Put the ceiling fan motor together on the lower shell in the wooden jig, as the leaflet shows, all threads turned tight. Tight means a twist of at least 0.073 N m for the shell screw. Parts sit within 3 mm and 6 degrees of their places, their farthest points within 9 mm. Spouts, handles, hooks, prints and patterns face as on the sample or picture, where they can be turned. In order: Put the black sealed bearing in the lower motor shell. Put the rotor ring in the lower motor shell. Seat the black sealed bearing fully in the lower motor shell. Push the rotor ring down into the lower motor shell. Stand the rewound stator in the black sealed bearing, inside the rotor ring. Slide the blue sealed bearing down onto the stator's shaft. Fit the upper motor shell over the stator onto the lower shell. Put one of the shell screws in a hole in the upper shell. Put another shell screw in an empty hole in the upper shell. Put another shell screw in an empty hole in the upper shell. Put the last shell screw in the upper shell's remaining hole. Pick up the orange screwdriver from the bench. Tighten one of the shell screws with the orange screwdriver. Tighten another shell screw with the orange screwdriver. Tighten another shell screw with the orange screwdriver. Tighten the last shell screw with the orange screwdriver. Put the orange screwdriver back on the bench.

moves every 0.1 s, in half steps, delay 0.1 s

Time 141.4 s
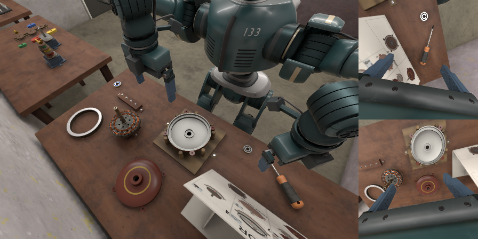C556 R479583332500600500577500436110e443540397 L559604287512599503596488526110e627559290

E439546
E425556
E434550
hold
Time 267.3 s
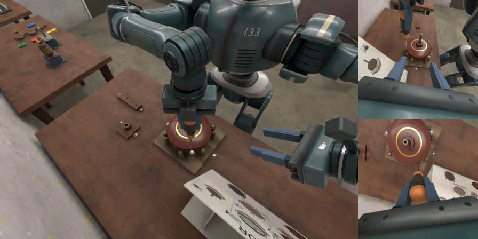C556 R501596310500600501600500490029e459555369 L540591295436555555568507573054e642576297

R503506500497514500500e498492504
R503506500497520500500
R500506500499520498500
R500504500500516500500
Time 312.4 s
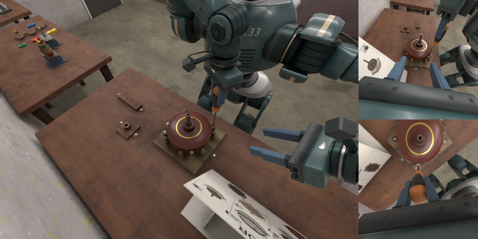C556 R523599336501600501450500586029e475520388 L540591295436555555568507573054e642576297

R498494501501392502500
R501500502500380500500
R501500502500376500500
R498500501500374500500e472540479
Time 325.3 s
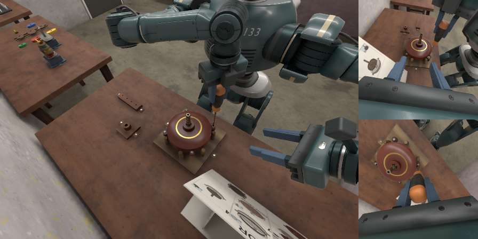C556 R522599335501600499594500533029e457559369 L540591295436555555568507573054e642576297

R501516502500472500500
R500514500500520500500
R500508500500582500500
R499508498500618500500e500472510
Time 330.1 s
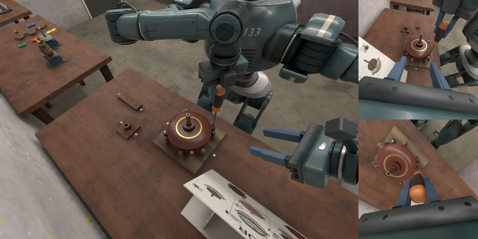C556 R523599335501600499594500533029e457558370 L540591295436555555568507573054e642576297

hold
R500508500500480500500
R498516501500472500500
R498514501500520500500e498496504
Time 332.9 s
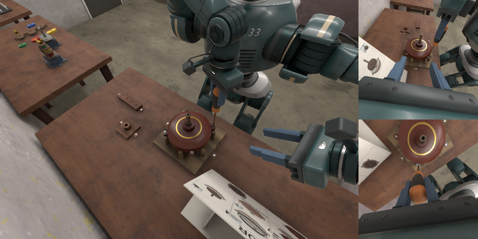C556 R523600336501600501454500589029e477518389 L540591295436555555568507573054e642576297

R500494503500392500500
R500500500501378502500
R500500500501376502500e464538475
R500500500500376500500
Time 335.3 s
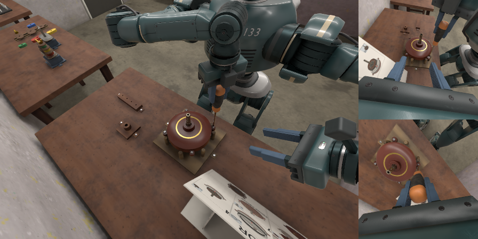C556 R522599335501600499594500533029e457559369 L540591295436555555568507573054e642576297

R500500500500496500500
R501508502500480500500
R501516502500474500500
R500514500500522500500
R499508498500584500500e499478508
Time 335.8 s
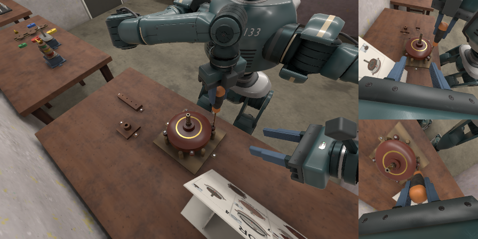C556 R522600335501600499591500543029e457560369 L540591295436555555568507573054e642576297

R499508498500618500500
R497508500498624501500
R497508500498624501500
R497508500498624501500
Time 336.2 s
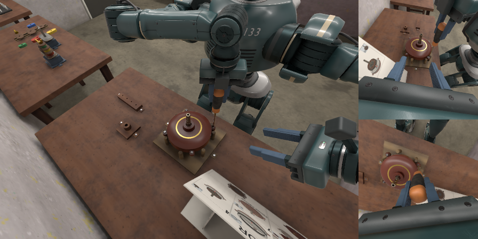C556 R522600336500600499594499465029e457554371 L540591295436555554568507573054e642576297

R497508500500628503500e506462513
R496508501500626503500e509460514
R496508501500626503500e510462515
R496508501500626503500e511462514
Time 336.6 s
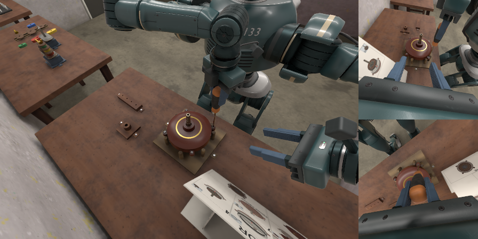C556 R523600336500600499532499405029e458547374 L540591295436555554568507573054e642576297

R496508501503628503500e516462513
R496508501503626503500e517460515
R497508503503624503500
R497508503503626503500
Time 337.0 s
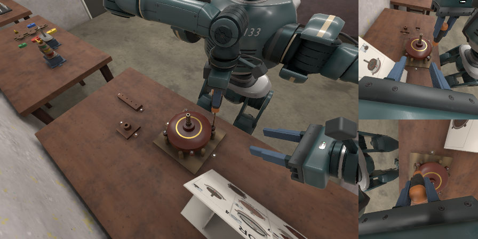C556 R523600336500600500447500415029e461539377 L540591295436555555568507573054e642576297

R497506503503628503500
R498506501503626503500e528456519
R498506501503626503500
R498506501503624503500
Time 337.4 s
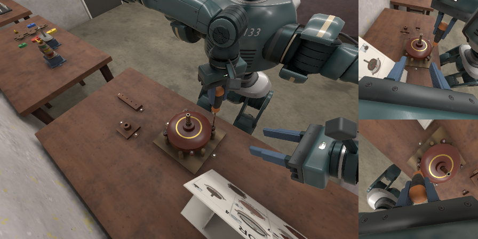C556 R523600336501600501400501499029e465530381 L540591295436555555568507573054e642576297

R498506501501626502500
R498506501503626500500e540456524
R500506500501626502500
R500504500501616502500
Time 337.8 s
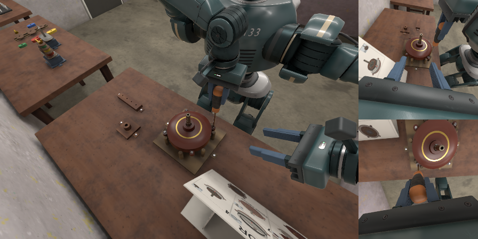C556 R523601336502600501428501569029e473522386 L540591295436555555568507573054e642576297

R500496500500552500500
R498488501500482500500
R498488501500424500500
R500494500500392500500
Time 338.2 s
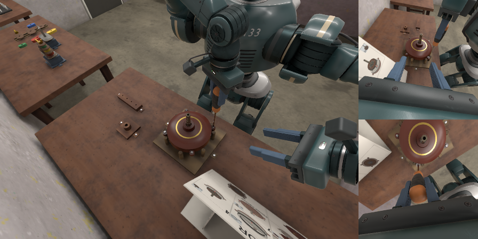C556 R523599336501600501444500583029e473521387 L540591295436555555568507573054e642576297

R500500500501380502500
R500500500501378502500
R500500503500374500500e471540477
R498500501502374499500
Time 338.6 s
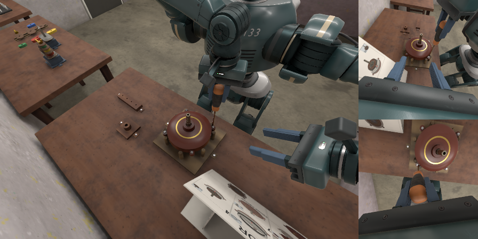C556 R523599336500600502401499511029e466530381 L540591295436555554568507573054e642576297

R498500501500374500500
R500500500500376500500
R500500500500376500500e485536481
R500500500501374502500
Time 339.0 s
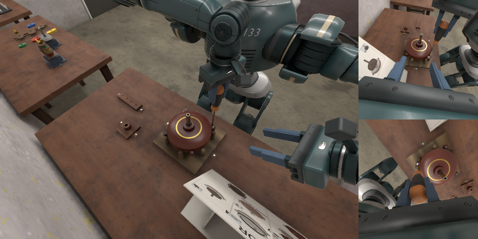C556 R522599336499600501430500429029e461539377 L540591295436555554568507573054e642576297

R500500500501376502500
R500502500500376500500
R500502500502376499500
R500500500500376500500e494532487
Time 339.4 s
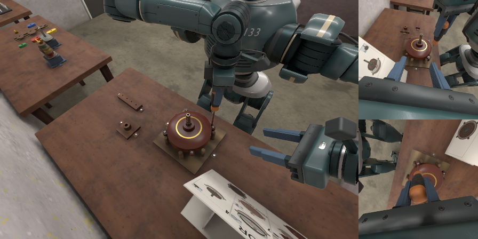C556 R522599336499600499522500403029e458547374 L540591295436555555568507573054e642576297

R502500499500374500500
R502500499500372500500
R502500499501376502500
R502500499501376502500
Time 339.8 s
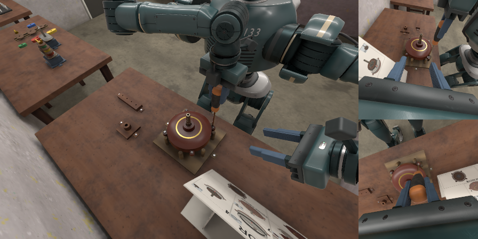C556 R522599335500600498585499447029e457555371 L540591295436555554568507573054e642576297

R503500500500374500500e497530490
R500500500500382500500
R500500500500424500500
R502500499500470500500
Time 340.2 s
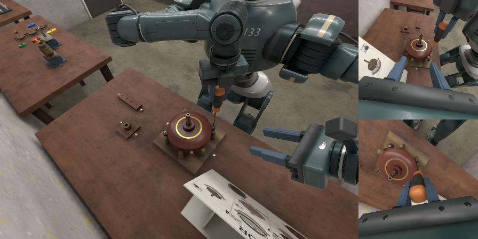C556 R522599335501600498595500531029e457560369 L540591295436555555568507573054e642576297

hold
hold
R500510503500482500500
R500518503500474500500
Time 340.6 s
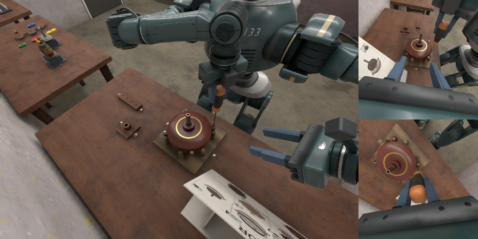C556 R522599335501600498594500534029e457561369 L540591295436555555568507573054e642576297

R500514503502520499500
R500508500500582500500
R499508498500616500500e500472510
R497508500500624500500e502468512
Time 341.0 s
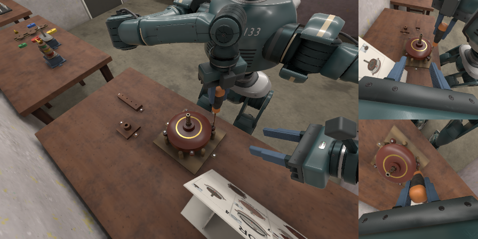C556 R522600336500600498600500507029e457558370 L540591295436555554568507573054e642576297

R497508500500626500500e502470512
R497508500501626502500e503468510
R497508500501626502500
R496508501501626502500
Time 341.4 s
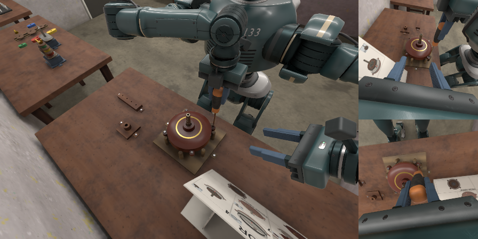C556 R522600336500600499569499428029e457552372 L540591295436555554568507573054e642576297

R497508503501626502500
R497508503503626503500
R497508503503626503500e516458513
R497508503503628503500
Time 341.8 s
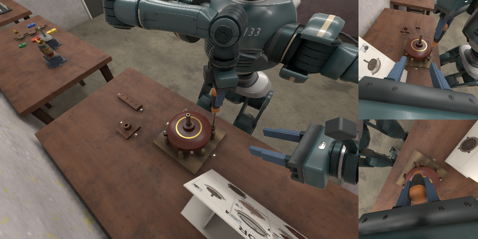C556 R522600336500600500478500402029e459545375 L540591295436555555568507573054e642576297

R498508504503628503500
R498508504503624503500
R497508503504626502500e524458517
R498508501504628502500
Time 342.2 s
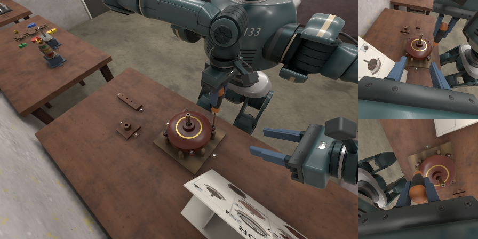C556 R523601336500600500416500446029e462537378 L540591295436555555568507573054e642576297

R500506503504626502500
R500506503504626502500
R500506503503626500500
R498506501503626500500
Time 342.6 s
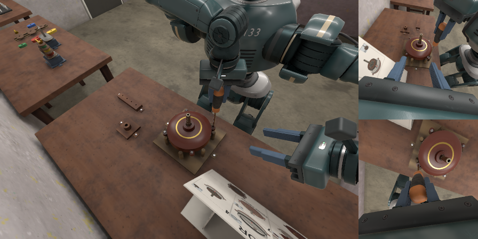C556 R523601336501600500409501542029e467528383 L540591295436555555568507573054e642576297

R500506500503626500500e542456523
R500506500503618500500
R500506500501578502500
R500506500500532500500
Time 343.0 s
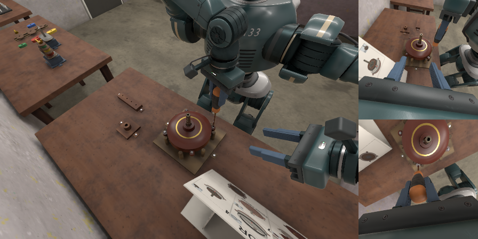C556 R523601336501600501459500591029e474521387 L540591295436555555568507573054e642576297

hold
hold
R500496500500478500500
R501488502500450500500
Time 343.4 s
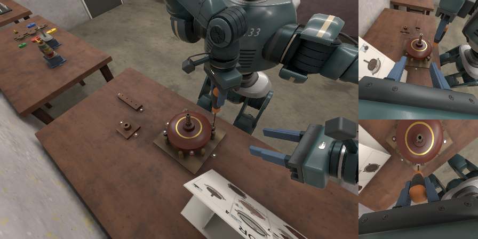C556 R523601336501600501460500591029e474521387 L540591295436555555568507573054e642576297

R500488503500418500500
R500494503501392502500
R500500500501378502500
R500500500500376500500
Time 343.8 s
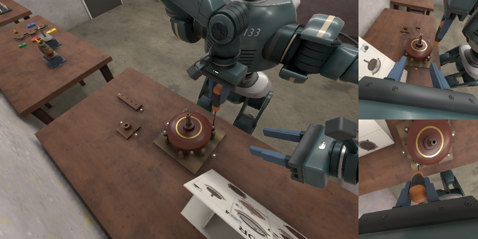C556 R523599336500600501415499553029e467528383 L540591295436555554568507573054e642576297

R498500501500374500500
R498500501500374500500e476538481
R500500500500376500500
R500500500500374500500
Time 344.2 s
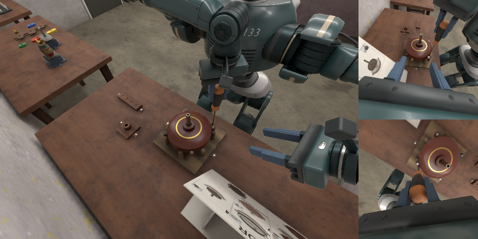C556 R522599336499600501406500467029e462536378 L540591295436555554568507573054e642576297

R500502500501374502500
R500502500501374502500
R500500500502376499500e490534485
R500500500502374499500
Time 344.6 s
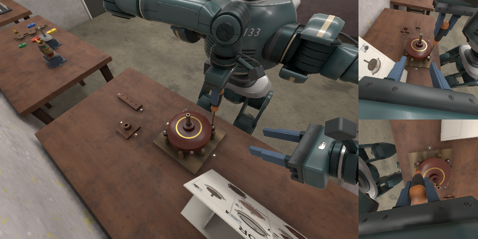C556 R522599336499600500478500402029e459545374 L540591295436555555568507573054e642576297

R499500498500374500500
R502500499500374500500
R502500499500376500500
R500500500500376500500
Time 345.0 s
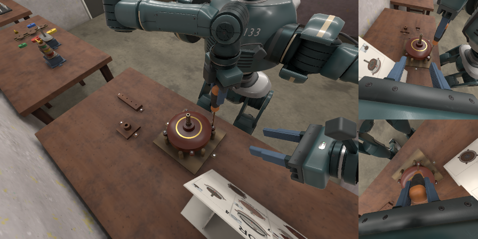C556 R522599336499600499553500415029e457553371 L540591295436555555568507573054e642576297

R500500500500374500500e497528490
R503500500500374500500
R503500500500374500500e501514494
R502500499500382500500e500502500
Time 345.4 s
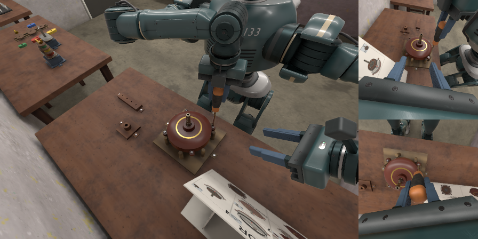C556 R522599336500600499599499489029e457558369 L540591295436555555568507573054e642576297

R500500500500424500500
hold
R500500500
hold
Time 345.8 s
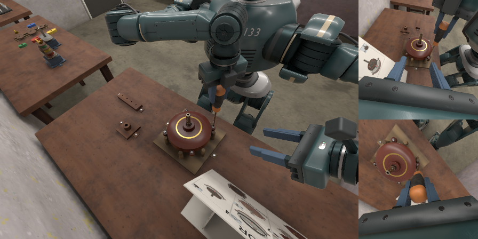C556 R522599335501600499594499533029e457558370 L540591295436555555568507573054e642576297

hold
R499500498
R499502498500496500500
R499508498500480500500
R500514500500474500500
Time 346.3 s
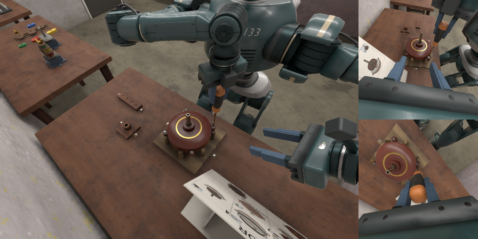C556 R522600335501600499592499538029e457559369 L540591295436555555568507573054e642576297

R500510500500518500500
R499506498498576501500
R497506500498610501500e502468512
R497506500498618501500
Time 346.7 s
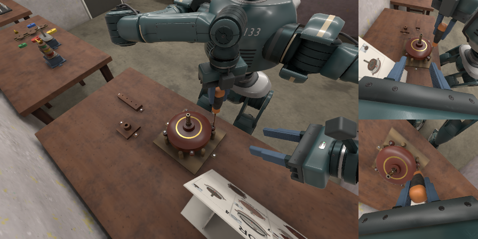C556 R522600335501600499600499500029e457556370 L540591295436555554568507573054e642576297

R497506500498616501500
R496506498500618503500
R496506498500618503500
R496506501500620503500e510462512
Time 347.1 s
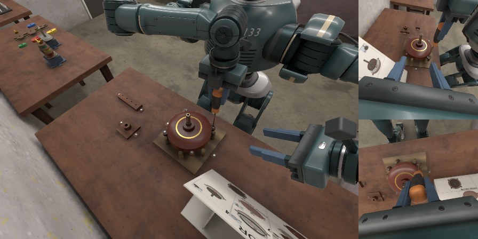C556 R522600335500600499569499427029e457551372 L540591295436555555568507573054e642576297

R496506501500620503500
R496506501500614503500
R496506501501574504500
hold
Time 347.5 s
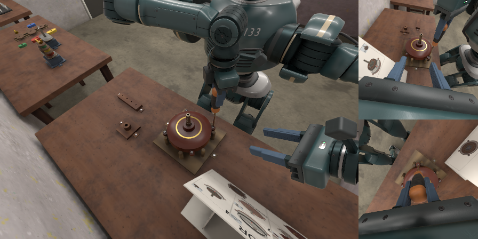C556 R522601336500600499506499400029e458545375 L540591295436555555568507573054e642576297

hold
hold
R494494499501484504500
R496482501501460504500
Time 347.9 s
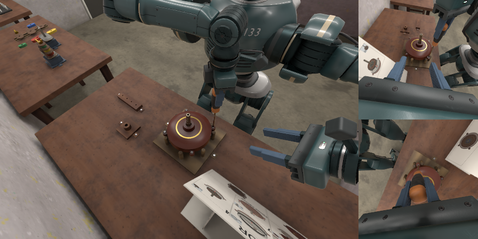C556 R522600336500600500512500401029e458545375 L540591295436555555568507573054e642576297

R491474505500444503500
R489474509500438500500
R478476518500436500500e479506515
R469480525500438500500e471508521
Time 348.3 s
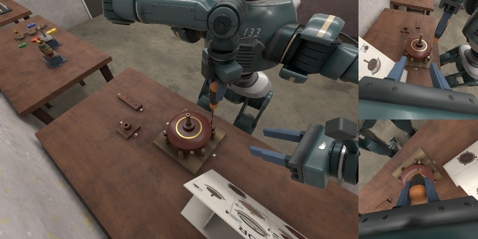C556 R519595337499600499549500413029e456546376 L540591295436555555568507573054e642576297

R462484533500438500500e463514527
R457488535500436500500e458520531
R453492538500436500500
R452496542502436499500
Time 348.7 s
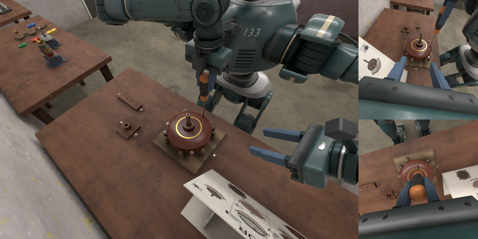C556 R511592345500600498583499444029e447550383 L540591295436555555568507573054e642576297

R452502542503438500500
R453506538501438502500e461516544
R458510534500436500500e467508548
R466514531500436500500e472512541
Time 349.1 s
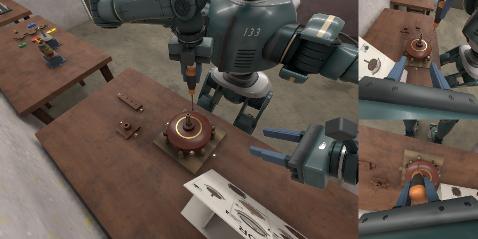C556 R501594353500600499599499485029e439555392 L540591295436555555568507573054e642576297

R476520522500436500500
R484520513500442500500
R492512506500462500500
R497504503
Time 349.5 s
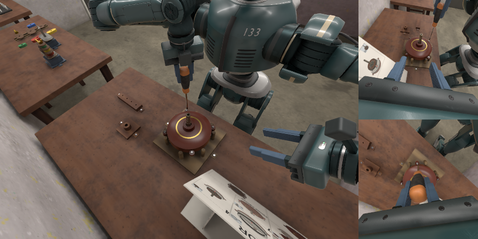C556 R497597356501600499597499524029e435560395 L540591295436555555568507573054e642576297

hold
hold
R498504501500508500500
R495506504501514502500
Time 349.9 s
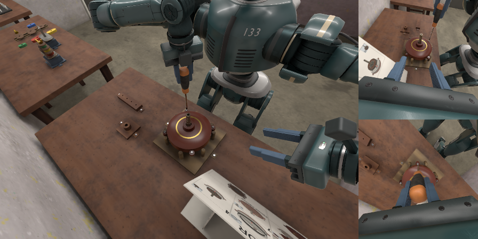C556 R497598356501600499597499523029e435560395 L540591295436555555568507573054e642576297

R495506504501516502500
R498504501500516500500
hold
R500500500500504500500
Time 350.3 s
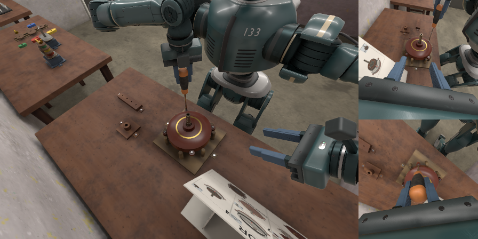C556 R497599357500600499599500513029e435560396 L540591295436555555568507573054e642576297

hold
hold
R500502500
R502504499500498500500
R502510499499480498500
